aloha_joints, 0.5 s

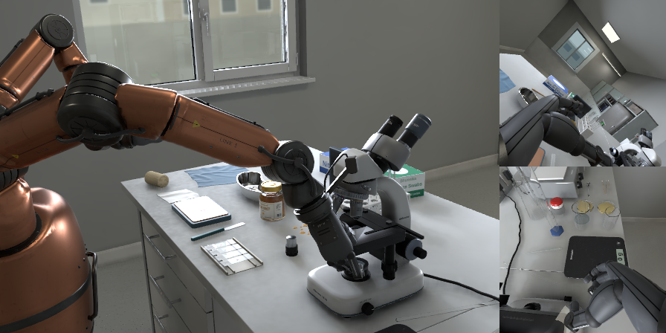R joints 53 46 31 71 -60 37 129, 572 -553 149, 71 25 -66, -28 -76 -59, 22, tips 13 15 92, 14 63 91, 5 37 62, -8 34 55. L joints 23 37 5 136 -53 -75 85, 469 101 262, 33 -94 11, -94 -32 9, 81, tips 13 10 103, 18 -89 104, 3 -89 105, -11 -90 102. Torso joints 233. Camera 61 -1190 573, 42 86 -30, 89 -46 -5
[0.400, 0.646, 0.084, 2.382, -0.924, -1.301, 1.483, 1.00, 0.013, 0.010, 0.103, 0.018, -0.089, 0.104, 0.003, -0.089, 0.105, -0.011, -0.090, 0.102, 0.928, 0.811, 0.538, 1.233, -1.046, 0.643, 2.252, 0.27, 0.013, 0.015, 0.092, 0.014, 0.063, 0.091, 0.005, 0.037, 0.062, -0.008, 0.034, 0.055, 0.233]

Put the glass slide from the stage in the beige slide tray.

[0.400, 0.645, 0.084, 2.382, -0.925, -1.301, 1.483, 1.00, 0.013, 0.010, 0.103, 0.018, -0.089, 0.104, 0.003, -0.089, 0.105, -0.011, -0.090, 0.102, 0.973, 0.820, 0.618, 1.230, -1.132, 0.617, 1.913, 0.27, 0.014, 0.015, 0.091, 0.013, 0.063, 0.092, 0.005, 0.037, 0.062, -0.008, 0.034, 0.056, 0.233]
